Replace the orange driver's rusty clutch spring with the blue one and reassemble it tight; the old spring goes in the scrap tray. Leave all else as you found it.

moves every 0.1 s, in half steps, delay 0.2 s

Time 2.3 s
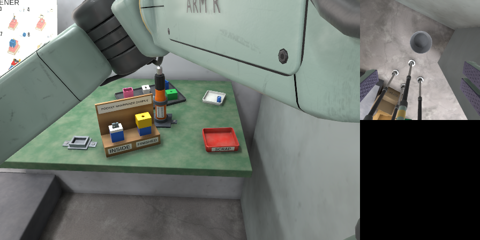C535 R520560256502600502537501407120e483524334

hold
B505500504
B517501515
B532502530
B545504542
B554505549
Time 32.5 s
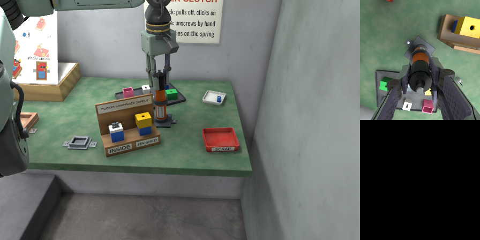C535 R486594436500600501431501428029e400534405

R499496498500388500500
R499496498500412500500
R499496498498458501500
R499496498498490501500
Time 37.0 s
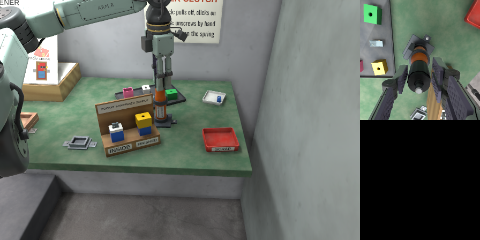C535 R486594436500600500547500412039e401551410

hold
hold
hold
hold
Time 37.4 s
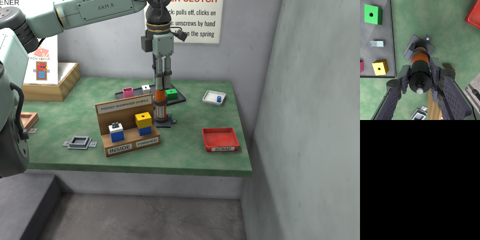C535 R486594436500600500547501412029e401551410

hold
hold
R499500498500492500500
R499500498500454500500
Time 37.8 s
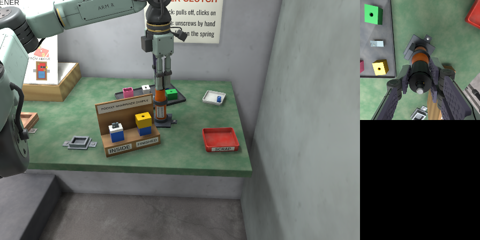C535 R486594436500600500547501412029e401551410

R499500498500412500500e497486497
R499498498500392500500
R499498498500386500500e499480496
R501498497500386500500
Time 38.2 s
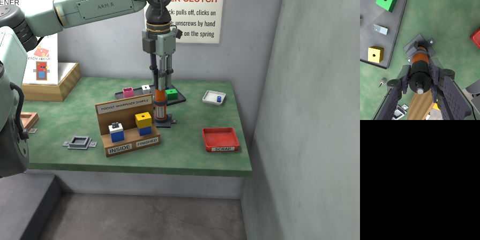C535 R485594436500600500579501439029e401550409

R501498497500386500500e496480495
R501498497500386500500e498476494
R502498499500388500500
R502498499500388500500e498478494
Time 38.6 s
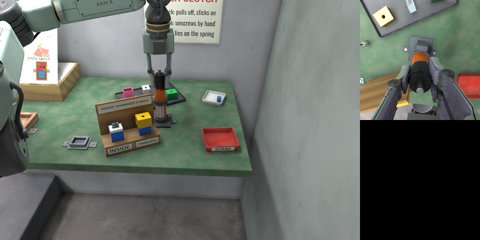C535 R485594436500600500596500529029e400545408

R502498499500386500500
R502498499500386500500e497474492
R502498499500388500500
R502498499500388500500e501470491
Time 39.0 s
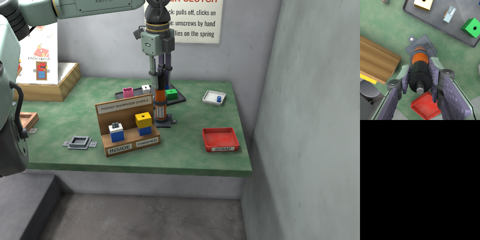C535 R485594436500600500542500591029e400540407

R502498499500386500500
R502498499500390500500e503468490
R502496499500390500500e503486497
R500496500500386500500
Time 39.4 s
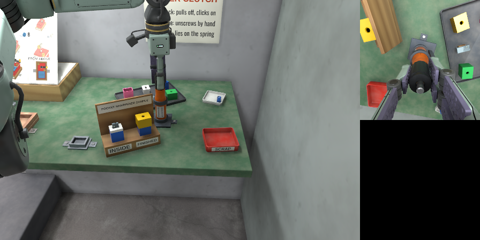C535 R485593435500600500462500593029e400535405

R500496500500388500500
R500496500500388500500e503506503
R500496500500386500500
R500496500500388500500
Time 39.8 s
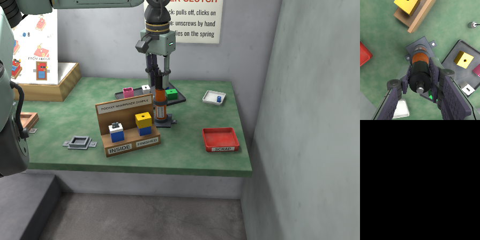C535 R485593435500600500410500543029e400533405

R500496500500388500500e503500501
R500496500500388500500
R500496500500388500500
R500496500500390500500e501504502
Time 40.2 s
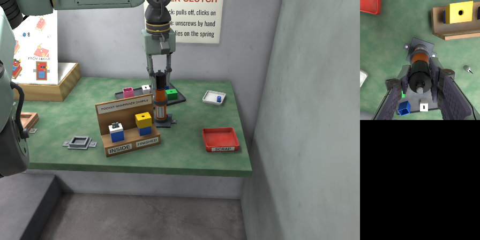C535 R486593436500600501412500452029e400534405

R500496500500386500500
R500494500500388500500
R499494498500396500500e503474490
R499494498500436500500
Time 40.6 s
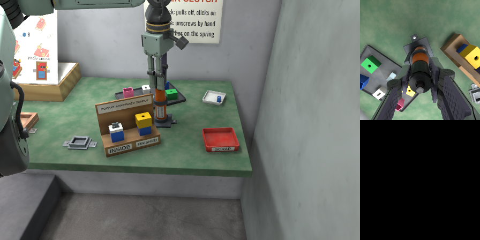C535 R486593436500600501467501406029e400534405

R499494498500476500500
hold
hold
R499496498
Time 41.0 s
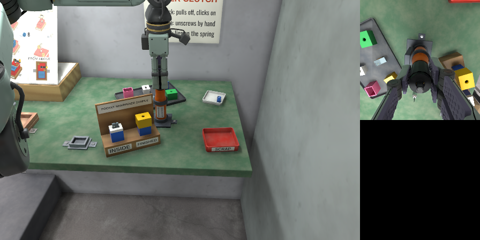C535 R486593436500600501505501400029e401531404

R500498500500500500510
hold
hold
hold
R500502500498508501500
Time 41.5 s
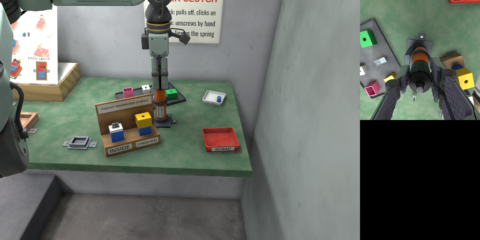C535 R486593436500600501506501400035e401531404

R500502500498546501500
R500502500500588500500e496522508
R500500500499608498500
R499500498500610500500e496524508
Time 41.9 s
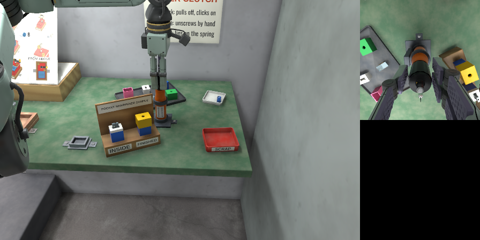C535 R486593436500600500482500402039e401532405

R500502500500612500500
R500500500500610500500e498526507
R498500501500610500500
R497498499500612500500e499518504
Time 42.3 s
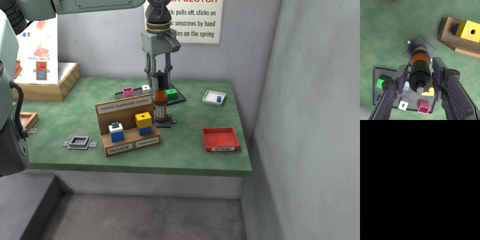C535 R486593436500600500410500456039e400539407

R500500500500610500500
R500500500500612500500e499520504
R500502500500612500500
R500500500500612500500e499522504
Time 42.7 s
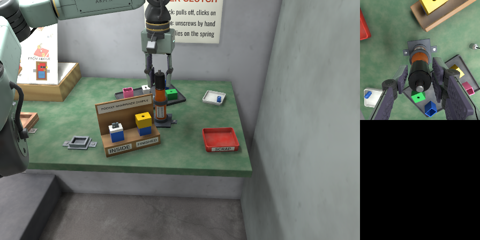C535 R485593436500600500404500527039e400543408

R500500500500612500500e501516504
R500500500500610500500
R500500500500612500500e501518504
R501500502500612500500e503512503
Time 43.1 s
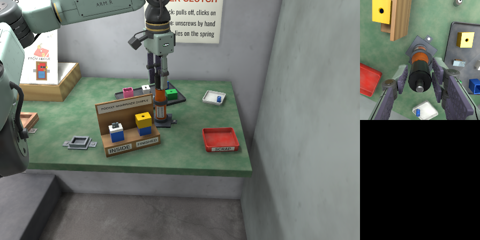C535 R485593436500600500465500594039e400549409

R500500500500614500500e501484497
R500502500500610500500e499482496
R500500500500612500500
R501500502500610500500e503512503
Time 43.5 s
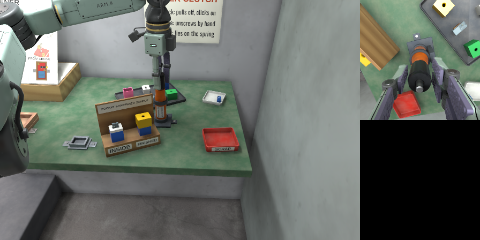C535 R485593436500600500547500588039e400548409

R503500501500612500500e503502501
R500500500500612500500e497488497
R499500498500612500500e499490498
R500500500500610500500
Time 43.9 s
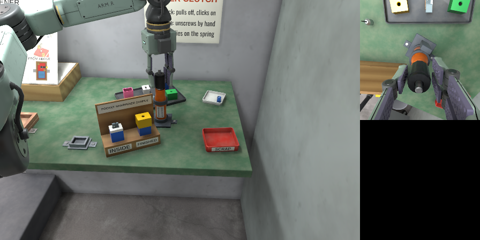C535 R485593436500600500597500525039e401548409

R502500499499612498500e503512503
R502500499499612498500
R499500498500614500500e503514503
R499500498500606500500
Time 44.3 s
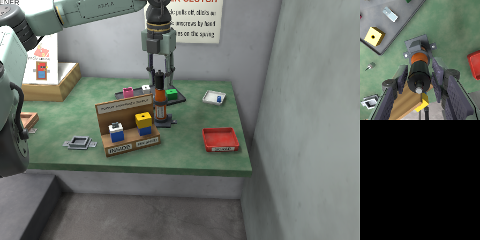C535 R486593436500600500584500446039e401550410

R500500500500564500500
R500500500
hold
R500500500500500500479
